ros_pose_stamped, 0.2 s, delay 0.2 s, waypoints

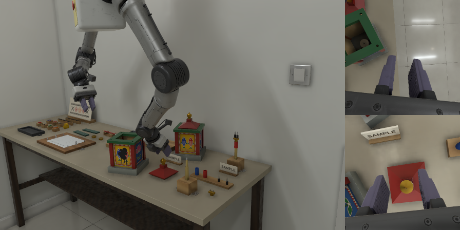R 232 -96 113, 51 30 -80, 52 -86 0, 48. L -67 49 317, 18 -56 -81, -95 -30 0, 24. Base. Camera -146 -1347 610, 31 92 -24, 94 -33 -3
right_pose: {position: {x: 0.2319, y: -0.0957, z: 0.1132}, orientation: {x: -0.915, y: -0.256, z: -0.301, w: 0.082}}
right_gripper: {position: 0.0483}
left_pose: {position: {x: -0.0668, y: 0.0493, z: 0.3169}, orientation: {x: 0.766, y: -0.562, z: 0.253, w: 0.183}}
left_gripper: {position: 0.0241}
base: {forward: 0.0000, left: 0.0000, turn_left: 0.000}

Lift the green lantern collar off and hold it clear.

right_pose: {position: {x: 0.2014, y: -0.0620, z: 0.1814}, orientation: {x: -0.891, y: -0.327, z: -0.297, w: 0.106}}
left_pose: {position: {x: -0.0668, y: 0.0493, z: 0.3169}, orientation: {x: 0.766, y: -0.560, z: 0.255, w: 0.186}}
base: {forward: 0.0000, left: -0.0001, turn_left: 0.000}
